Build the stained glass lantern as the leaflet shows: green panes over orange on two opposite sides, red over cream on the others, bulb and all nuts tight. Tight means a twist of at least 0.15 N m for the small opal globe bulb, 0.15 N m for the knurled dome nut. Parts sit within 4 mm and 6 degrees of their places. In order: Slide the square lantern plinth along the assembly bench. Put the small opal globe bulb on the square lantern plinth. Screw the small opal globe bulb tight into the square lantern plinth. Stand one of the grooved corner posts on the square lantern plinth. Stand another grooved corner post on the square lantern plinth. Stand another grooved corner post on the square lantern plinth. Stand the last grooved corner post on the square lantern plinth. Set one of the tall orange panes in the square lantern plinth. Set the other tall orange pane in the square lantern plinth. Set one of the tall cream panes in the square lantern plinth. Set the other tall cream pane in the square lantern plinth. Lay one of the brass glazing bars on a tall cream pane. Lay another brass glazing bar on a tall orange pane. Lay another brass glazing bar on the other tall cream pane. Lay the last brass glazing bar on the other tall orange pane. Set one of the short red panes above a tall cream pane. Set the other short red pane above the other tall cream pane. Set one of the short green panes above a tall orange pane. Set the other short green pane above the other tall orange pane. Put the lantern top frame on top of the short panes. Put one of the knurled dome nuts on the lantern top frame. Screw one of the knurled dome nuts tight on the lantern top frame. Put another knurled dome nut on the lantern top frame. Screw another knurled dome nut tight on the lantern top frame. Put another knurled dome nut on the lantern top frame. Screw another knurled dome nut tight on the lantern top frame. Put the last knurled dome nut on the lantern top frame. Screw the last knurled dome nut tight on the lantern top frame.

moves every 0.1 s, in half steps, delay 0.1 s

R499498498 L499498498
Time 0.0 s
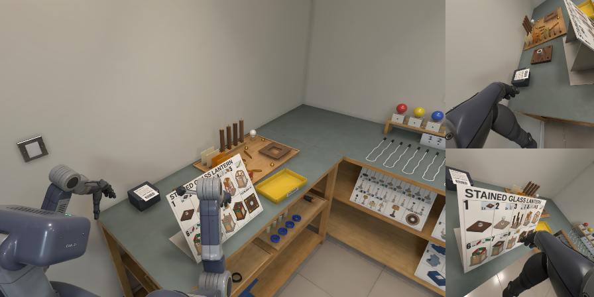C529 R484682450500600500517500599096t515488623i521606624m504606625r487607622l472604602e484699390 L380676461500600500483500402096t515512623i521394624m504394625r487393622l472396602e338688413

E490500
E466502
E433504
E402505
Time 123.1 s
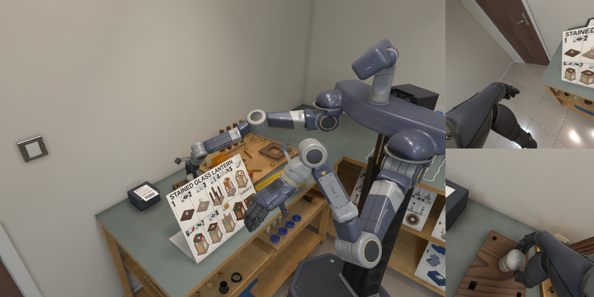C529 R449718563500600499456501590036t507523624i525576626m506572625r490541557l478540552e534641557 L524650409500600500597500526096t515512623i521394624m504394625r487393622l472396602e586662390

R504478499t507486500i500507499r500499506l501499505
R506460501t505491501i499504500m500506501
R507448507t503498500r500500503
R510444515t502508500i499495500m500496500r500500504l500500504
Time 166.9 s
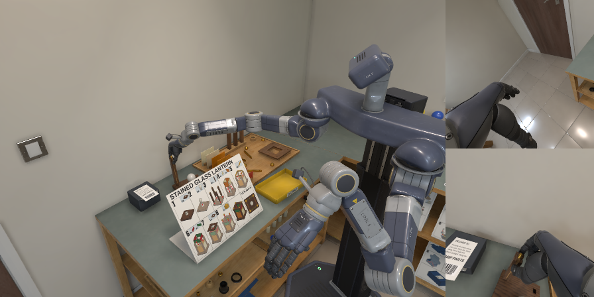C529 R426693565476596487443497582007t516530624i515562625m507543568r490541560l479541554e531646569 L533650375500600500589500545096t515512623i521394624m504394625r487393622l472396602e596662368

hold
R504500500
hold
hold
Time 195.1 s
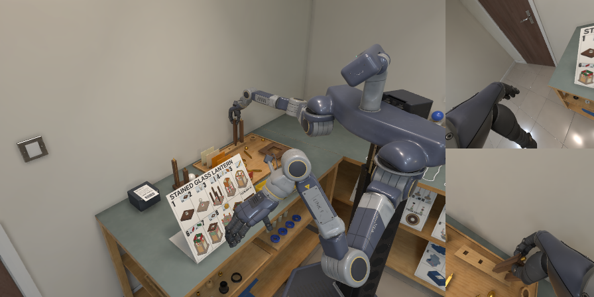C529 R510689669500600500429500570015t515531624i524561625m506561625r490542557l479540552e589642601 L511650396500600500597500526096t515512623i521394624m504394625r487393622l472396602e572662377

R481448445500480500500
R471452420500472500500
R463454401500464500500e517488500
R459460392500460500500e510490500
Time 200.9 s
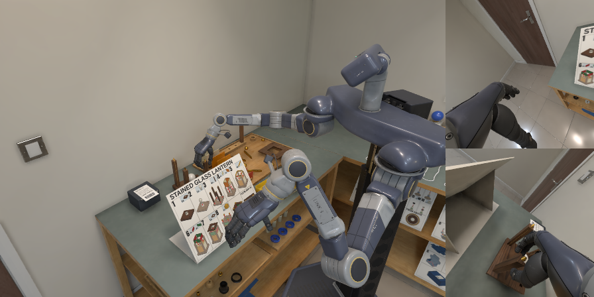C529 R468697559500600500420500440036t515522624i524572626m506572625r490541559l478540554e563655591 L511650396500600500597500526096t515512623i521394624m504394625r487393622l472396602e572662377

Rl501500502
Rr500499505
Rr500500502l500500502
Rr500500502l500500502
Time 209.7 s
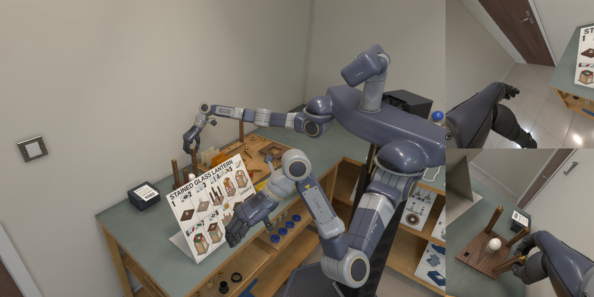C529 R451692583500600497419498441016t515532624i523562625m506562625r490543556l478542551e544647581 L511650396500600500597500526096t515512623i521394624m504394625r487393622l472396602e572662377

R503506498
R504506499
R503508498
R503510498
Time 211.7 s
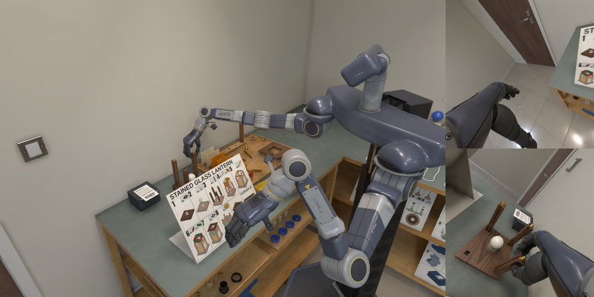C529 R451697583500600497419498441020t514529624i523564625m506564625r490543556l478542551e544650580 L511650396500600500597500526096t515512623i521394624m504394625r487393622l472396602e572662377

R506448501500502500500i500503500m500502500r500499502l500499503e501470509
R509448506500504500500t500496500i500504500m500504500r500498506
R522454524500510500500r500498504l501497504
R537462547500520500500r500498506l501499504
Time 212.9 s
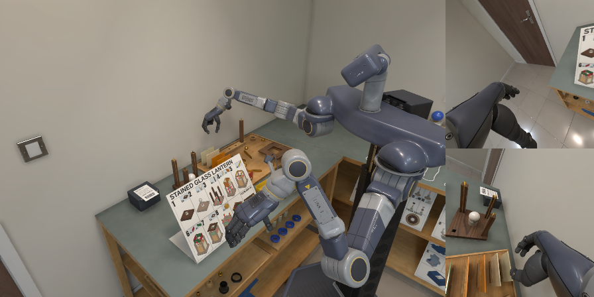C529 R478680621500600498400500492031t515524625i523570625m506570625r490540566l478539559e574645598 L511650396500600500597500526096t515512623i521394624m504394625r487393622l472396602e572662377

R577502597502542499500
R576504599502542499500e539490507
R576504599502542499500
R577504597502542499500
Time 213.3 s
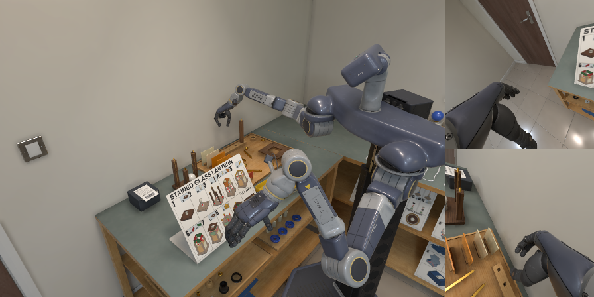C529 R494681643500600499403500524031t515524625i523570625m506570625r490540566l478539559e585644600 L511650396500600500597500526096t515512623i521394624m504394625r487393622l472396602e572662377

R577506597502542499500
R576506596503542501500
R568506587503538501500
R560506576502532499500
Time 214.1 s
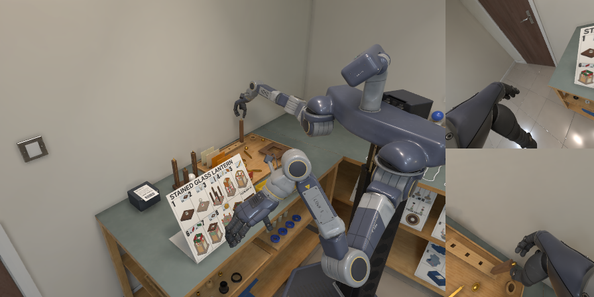C529 R520683678500600500427501569031t515524625i523570625m506570625r490540566l478539559e586641601 L511650396500600500597500526096t515512623i521394624m504394625r487393622l472396602e572662377

R502498499
hold
hold
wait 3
R503514498501500502500e506502501
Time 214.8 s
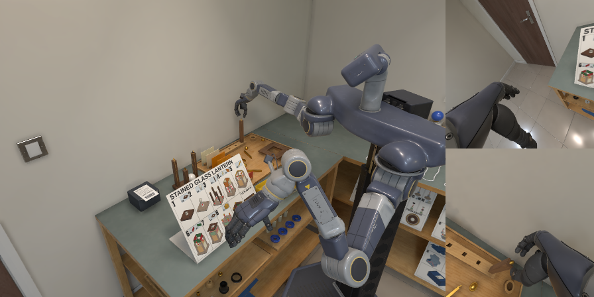C529 R521684680501600500429501570031t515524625i523570625m506570625r490540566l478539559e586640601 L511650396500600500597500526096t515512623i521394624m504394625r487393622l472396602e572662377

R502532499
R502544499
R501546497499500503500t500505500i500496500m500496500
R502538496t500511500i500489500m500489500
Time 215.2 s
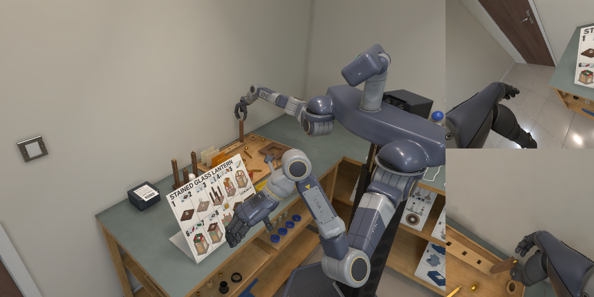C529 R521690680500600500429500570031t515524625i523570625m506570625r490540566l478539559e586643601 L511650396500600500597500526096t515512623i521394624m504394625r487393622l472396602e572662377

R503526498t500505499i500498500m500498500
R503510498t500503500i500498500m500498500
R503502498t500503499i500498499m500499499
Rt500509498i500493499m500494499r500500499l501500499
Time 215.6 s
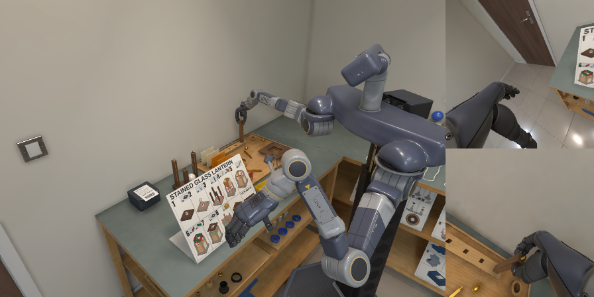C529 R520696680499600500429499570020t515530624i523565626m506565625r490540566l478539559e586646600 L511650396500600500597500526096t515512623i521394624m504394625r487393622l472396602e572662377

Rt501514496i499492498m500493498r500500497l501500497
Rt501515496m500493498
Ri499493498r500500497l501500497
Rr500500497l501500498
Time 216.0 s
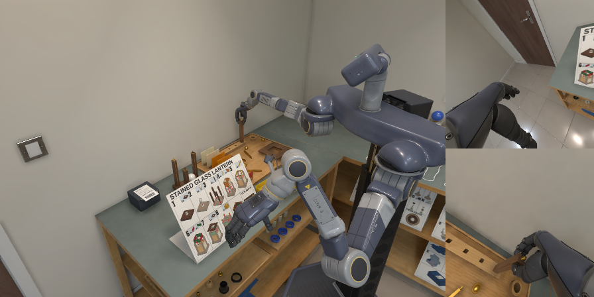C529 R521697680499600500429499570015t515532624i524562625m506563625r490540563l479539557e586646600 L511650396500600500597500526096t515512623i521394624m504394625r487393622l472396602e572662377

Rl500500498
Rr500500497l500500498
hold
R502494499t502514495r500501497l500501498
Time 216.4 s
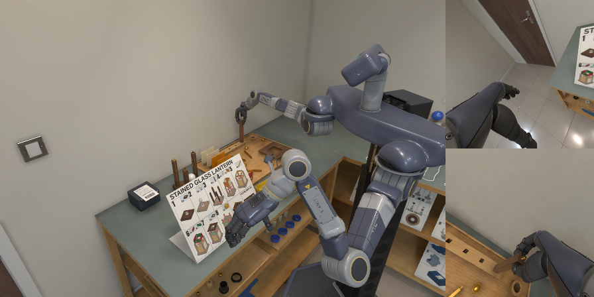C529 R521697680499600500429499570015t515532624i524562625m506563625r491540560l479539554e586646600 L511650396500600500597500526096t515512623i521394624m504394625r487393622l472396602e572662377

R502476499
R501456497
R499440488500498500500r499501499l500501499
R493434476500492500500
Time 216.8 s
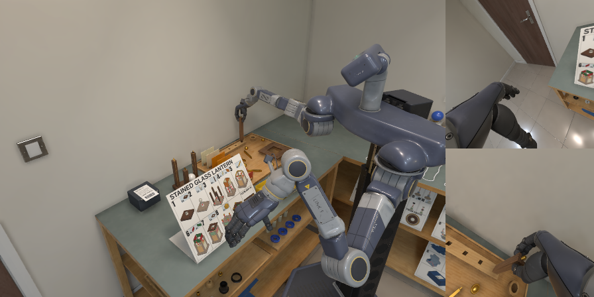C529 R520691680499600500429499570015t515532624i524563625m506563625r491541558l479540552e587644600 L511650396500600500597500526096t515512623i521394624m504394625r487393622l472396602e572662377

R482432449500484500500
R468436422500474500500r500501499l500501499e532482504
R459446402500466500500
R453456389499462498500
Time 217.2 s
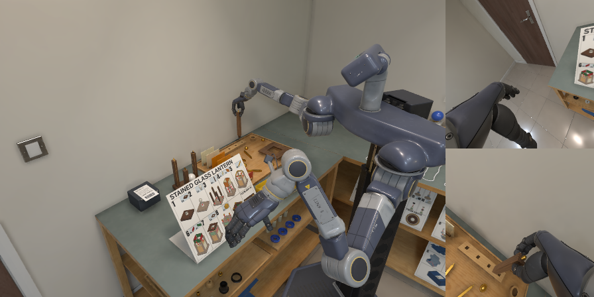C529 R515677667500600501419499559015t515533624i524563625m506563625r490542557l478542551e593640601 L511650396500600500597500526096t515512623i521394624m504394625r487393622l472396602e572662377

R449464384497462499500
R448470383498460501500e500502500
R447478378498458501500e493502500
R449482377500458500500e483506500
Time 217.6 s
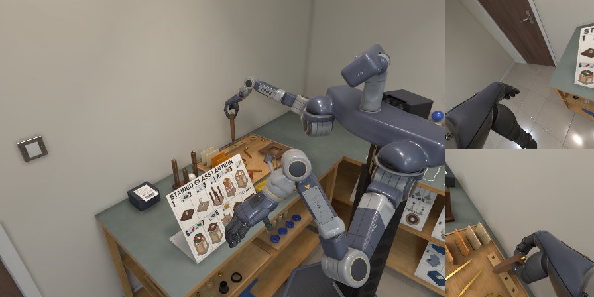C529 R504669642500600501405499532015t515533624i524563625m506563625r490542556l478542551e596641601 L511650396500600500597500526096t515512623i521394624m504394625r487393622l472396602e572662377

R447488378500458500500e471504501
R447492378497460499500e466504500
R447496378497460499500e460504498
R448500380498458501500e452506497
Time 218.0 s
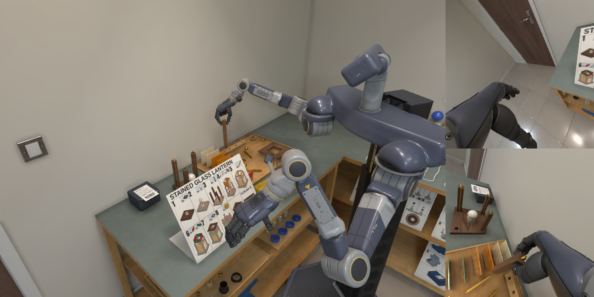C529 R492667615500600501400500502015t515533624i524563625m506563625r490542556l478542551e591641601 L511650396500600500597500526096t515512623i521394624m504394625r487393622l472396602e572662377

R448506380498458501500e445506494
R448510380500460500500
R450518382500460500500
R449528384500462500500
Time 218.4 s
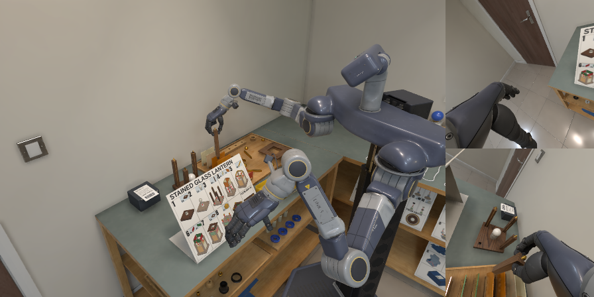C529 R481670588500600501405500470015t515533624i524563625m506563625r490542556l478542551e580643600 L511650396500600500597500526096t515512623i521394624m504394625r487393622l472396602e572662377

R453540389498464501500e436518478
R457550399498466501500e442518477
R468560422500474500500
R481562448500482500500
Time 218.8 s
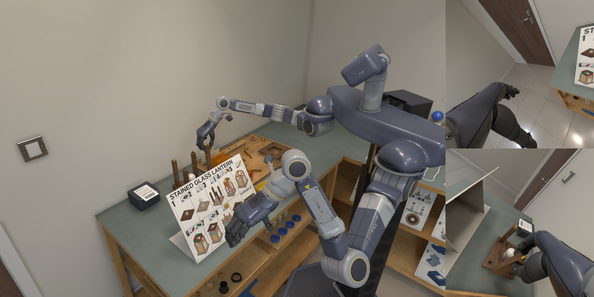C529 R470680565500600500416500446015t515533624i524563625m506563625r490542556l478542551e566647595 L511650396500600500597500526096t515512623i521394624m504394625r487393622l472396602e572662377

R492550474498490501500
R498534490t502513496m500493497r500501499
R502516496
R503504498501500502500
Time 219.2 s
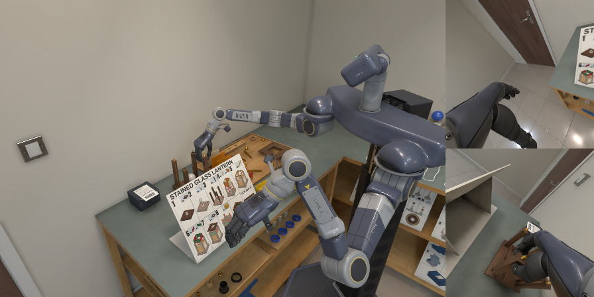C529 R468690560500600500420500441015t516532624i524563625m506563625r490543556l478542551e562653591 L511650396500600500597500526096t515512623i521394624m504394625r487393622l472396602e572662377

hold
hold
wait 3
R503500501498500501500
R503502501497500502500
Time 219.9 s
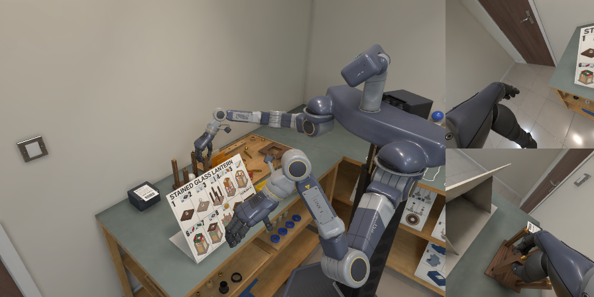C529 R468690560500600500420500441015t516532624i524563625m507563625r490543556l478542551e562654591 L511650396500600500597500526096t515512623i521394624m504394625r487393622l472396602e572662377

R503504501498500504500
R503504498498498504500
hold
hold
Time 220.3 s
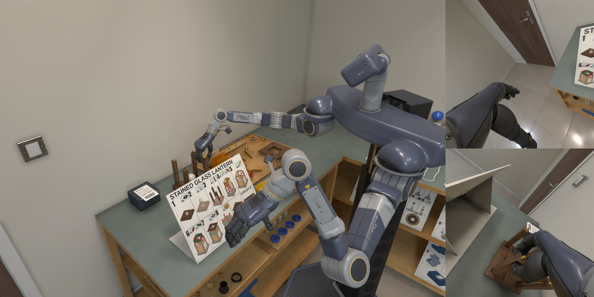C529 R468692560498600498420497440015t516532624i524563625m507563625r490543556l478542551e564656591 L511650396500600500597500526096t515512623i521394624m504394625r487393622l472396602e572662377

R503498501
hold
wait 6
R502502496
R502506496
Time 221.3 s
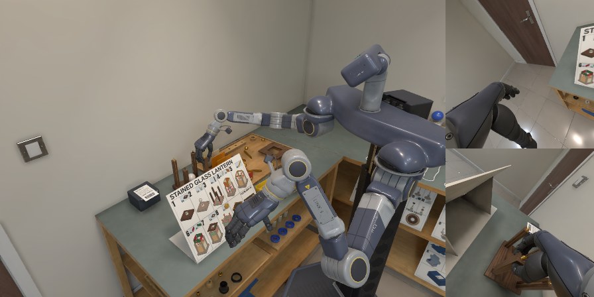C529 R468692560498600498420497440015t516532624i524563625m507563625r490543556l478542551e564656591 L511650396500600500597500526096t515512623i521394624m504394625r487393622l472396602e572662377

R503508498
R502508499
R502508499
R502508499
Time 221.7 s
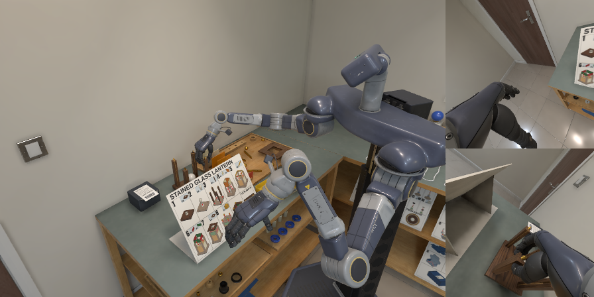C529 R468694560498600498420497440015t516532624i524563625m507563625r490543556l478542551e564657591 L511650396500600500597500526096t515512623i521394624m504394625r487393622l472396602e572662377

R503508501
R504508499
R503510498
R502506499
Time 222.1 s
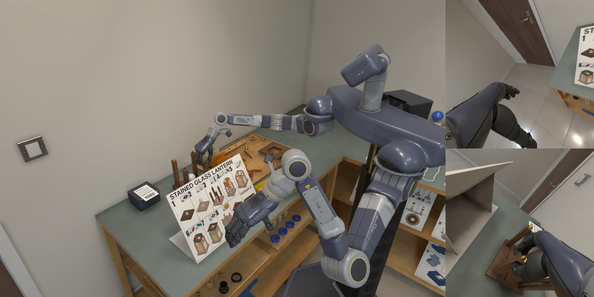C529 R468696560498600498420497440015t516532624i524563625m507563625r490543556l478542551e564658591 L511650396500600500597500526096t515512623i521394624m504394625r487393622l472396602e572662377

R502502499
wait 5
R503500501
hold
hold
hold
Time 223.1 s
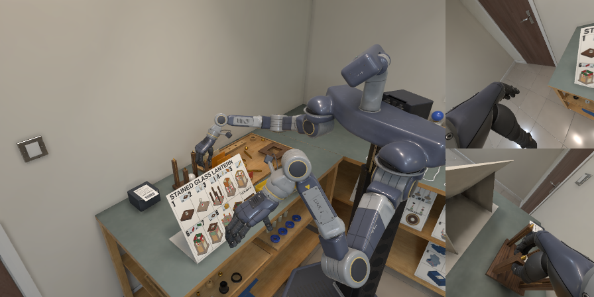C529 R468697560497600498420497440016t516532624i524563625m506563625r490543556l478542551e564659590 L511650396500600500597500526096t515512623i521394624m504394625r487393622l472396602e572662377

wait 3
Rt500506499i499496499m499496499
R502498499t501500500i500499500m500499500
Rt500499500i500502500m500502500
R502496499t500498500i500503500m500503500
R503480498t500497500i500504500m500504500e496484505
R504460499t500496500i500504500m500504500e496474508
R504444502500502500500r500499504l500499503e496472508
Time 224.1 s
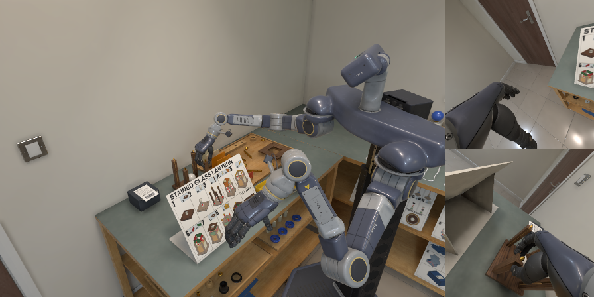C529 R468696560498600498420497440021t516529624i524566626m506566625r490543556l478542551e564658591 L511650396500600500597500526096t515512623i521394624m504394625r487393622l472396602e572662377

R506440505500508500500t499503500i500495500m500495500r500497511l501497509e497470509
R513450518500520500500t499506499i500496499m500497499r500498509
R520466532499534498500t499504500i500496500m500497500r500499506
R527484547499548498500t500503500i500498500m500499500
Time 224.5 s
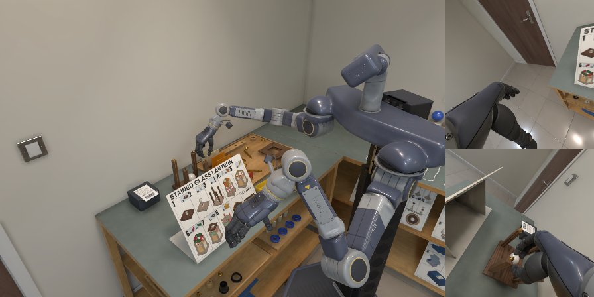C529 R470684563498600498414497449018t515531624i524564625m506564625r490540565l479539559e565652593 L511650396500600500597500526096t515512623i521394624m504394625r487393622l472396602e572662377

R533498558499560498500t501506498i499496499m500497499r500500499l500500499
R536512563501566497500t500501500i500499500m500499500r499500500l500501500e552494515
R536522563501566497500t500498500m500499500l500500501e547496511
R535526561502566499500m500500501r500500501l500500501e539502507
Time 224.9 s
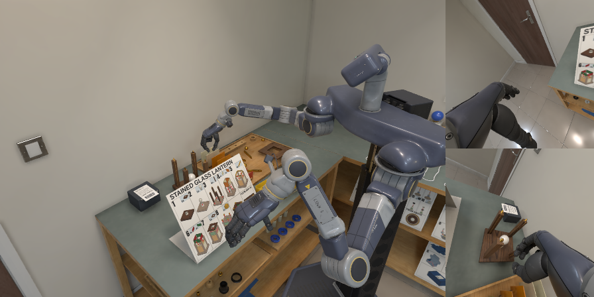C529 R477685576499600499400499493013t515534624i524562625m506563625r490540565l479539559e576651597 L511650396500600500597500526096t515512623i521394624m504394625r487393622l472396602e572662377

R535532561502566499500e531510503
R536540563501566497500e523516498
R535544561499564498500e514520495
R532548556502560499500e508522494
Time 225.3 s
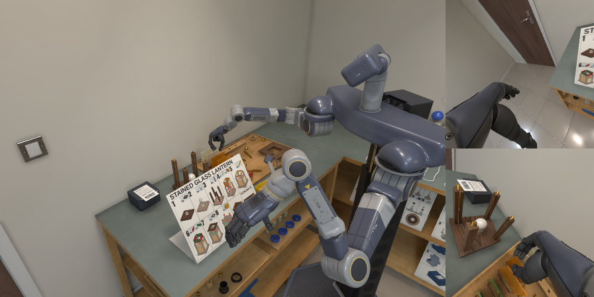C529 R484693590500600499409500542016t515531624i524562625m506562625r490540566l479539560e584653598 L511650396500600500597500526096t515512623i521394624m504394625r487393622l472396602e572662377

R529552548502552499500e502524492
R520544532502536499500
R511532516502518499500
R506516505500508500500
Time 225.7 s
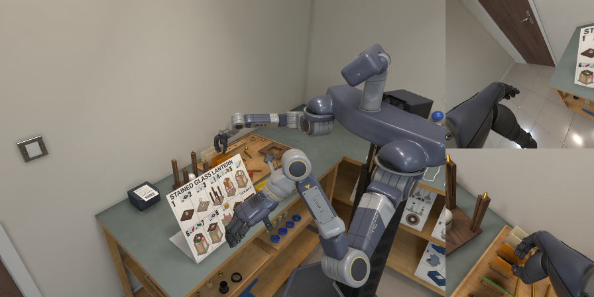C529 R488703600500600500428500569016t515531624i524562625m506562625r490540566l479539560e586658597 L511650396500600500597500526096t515512623i521394624m504394625r487393622l472396602e572662377

R504504499500502500500
hold
hold
R502498499
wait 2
R502512499
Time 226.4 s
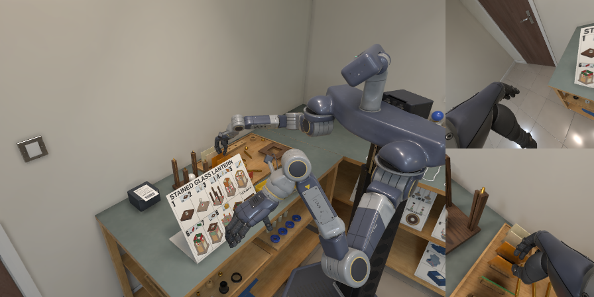C529 R489705600500600500429500570016t515531624i524562625m506562625r490540566l479539560e586659596 L511650396500600500597500526096t515512623i521394624m504394625r487393622l472396602e572662377

R502526499
R502538499
R502540499t500503500i500495500m500496500
R503532498t500504500m500495500e501514494
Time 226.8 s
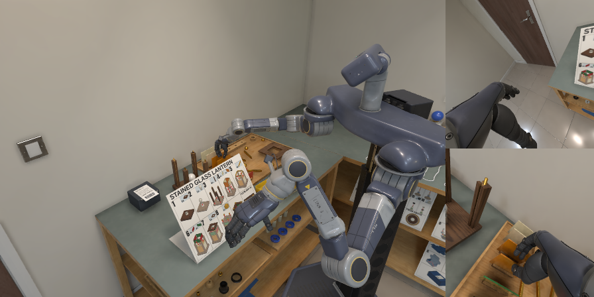C529 R489711600500600500429500570016t515531624i524562626m506562625r490540566l479539560e586662595 L511650396500600500597500526096t515512623i521394624m504394625r487393622l472396602e572662377

R502520499i500494500m500495500e502504499
R502508499t500503501i500494500m500495500
R503502498t500503501i500494500m500495500
Rt500504500i500494500m500495500
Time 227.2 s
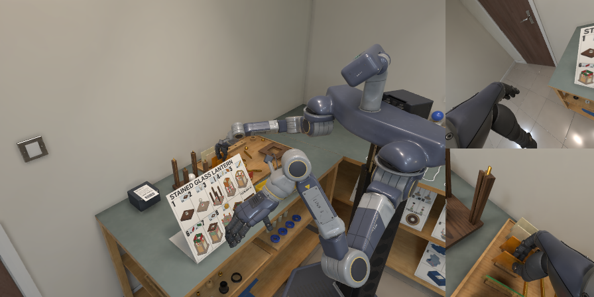C529 R489715600500600500429500570005t515535625i524555626m507556626r490540566l479539560e586664594 L511650396500600500597500526096t515512623i521394624m504394625r487393622l472396602e572662377

Rt500506500m500495500
Rt500503499i499497499m500499499
Rt500508497i498496498m499498498r500500499l500500499
R502498499t501512495i498494497m499496497r500500497l501500497
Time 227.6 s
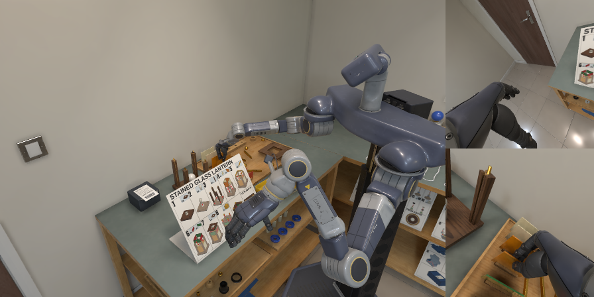C529 R489716600500600500429500570000t515537625i524552626m507553626r490540566l479539560e586664594 L511650396500600500597500526096t515512623i521394624m504394625r487393622l472396602e572662377

Rt501513495
Rt501512496r500500497l501501497
Ri498493498m500495498r500500497l501500497
hold
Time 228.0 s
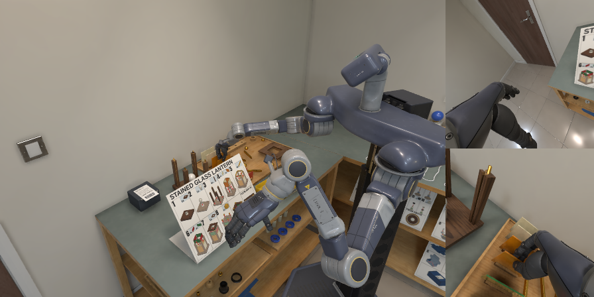C529 R489716600500600500429500570000t515539624i524552626m506553625r490540563l479540556e586664594 L511650396500600500597500526096t515512623i521394624m504394625r487393622l472396602e572662377

Ri498493497r500500497l500500498
R502496499
Rr500501497l500500498
R502496499
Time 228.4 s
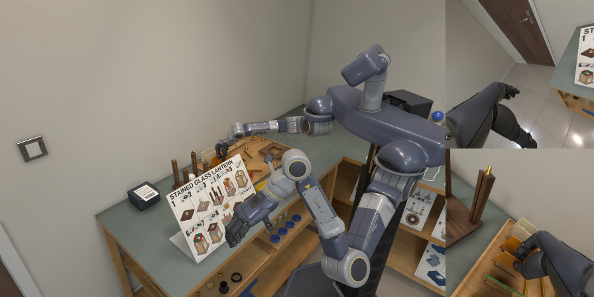C529 R489715600500600500429500570000t515538624i524552625m506552625r490540559l479540554e586664594 L511650396500600500597500526096t515512623i521394624m504394625r487393622l472396602e572662377

Rr500501498l500501498
hold
hold
R502478499r499501499l500501499
R502454499
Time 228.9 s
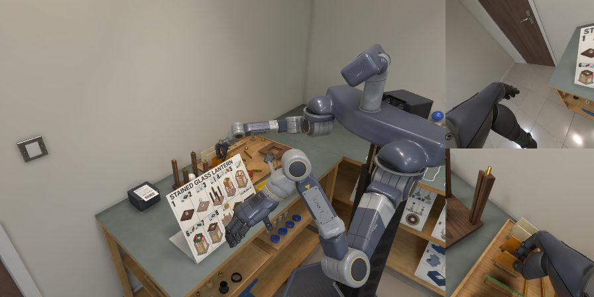C529 R489715600500600500429500570000t515538624i524552625m506552625r490541557l479540552e586664594 L511650396500600500597500526096t515512623i521394624m504394625r487393622l472396602e572662377

R499430496
R493412493t502512496i498494498r500501499e481458515
R475398485501502502500e460444516
R460392477501504502500e438440509
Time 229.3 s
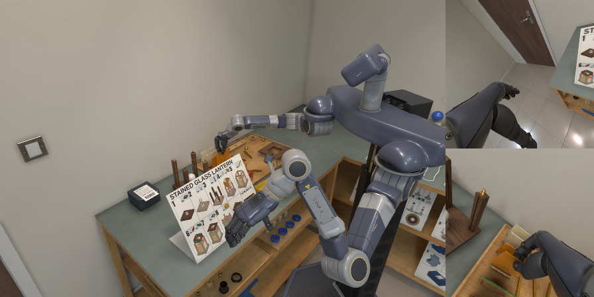C529 R488702600500600500429500570000t515538624i524551625m506552625r490542556l478541551e584658596 L511650396500600500597500526096t515512623i521394624m504394625r487393622l472396602e572662377

R444396468501506502500e421442499
R433404463501506502500e409442488
R424412458503506501500e404442477
R418420455504508502500e400444465
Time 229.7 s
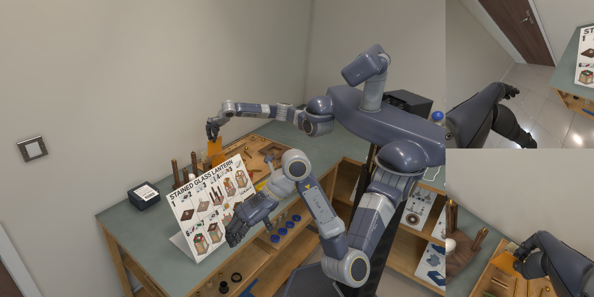C529 R476679593499600501432498573000t515538624i524552626m506552625r490543556l478541551e569645596 L511650396500600500597500526096t515512623i521394624m504394625r487393622l472396602e572662377

R411432452504508502500e401448452
R407442450504508502500e398452437
R406454448503510505500e403464426
R411472452503510505500e411470418
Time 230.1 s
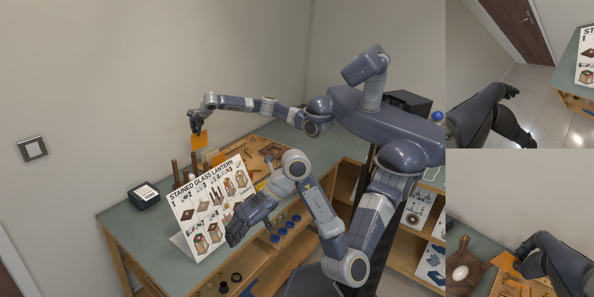C529 R456664583498600503436496577000t515538624i524552626m506552625r490543556l478541551e547633586 L511650396500600500597500526096t515512623i521394624m504394625r487393622l472396602e572662377

R427494461
R446510472504504502500
R470522484504504502500
R487528492
